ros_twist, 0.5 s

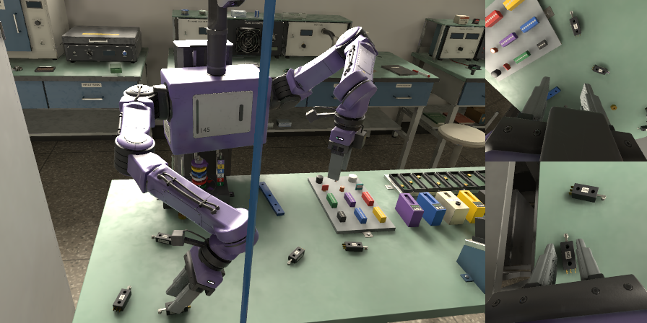R 639 -267 37, -4 -61 -79, -100 7 0, 33. L 521 181 218, 0 0 -100, 62 -79 0, 52. Base. Camera 1177 -353 698, -80 33 -51, 35 93 5

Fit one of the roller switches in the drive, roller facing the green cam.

right_twist: {linear: {x: -0.001, y: 0.001, z: -0.019}, angular: {x: 0.00, y: 0.00, z: -0.01}}
right_gripper: {position: 0.033}
left_twist: {linear: {x: 0.000, y: 0.000, z: 0.000}, angular: {x: 0.00, y: 0.00, z: 0.00}}
left_gripper: {position: 0.052}
cmd_vel: {linear: {x: 0.000, y: 0.000}, angular: {z: 0.000}}
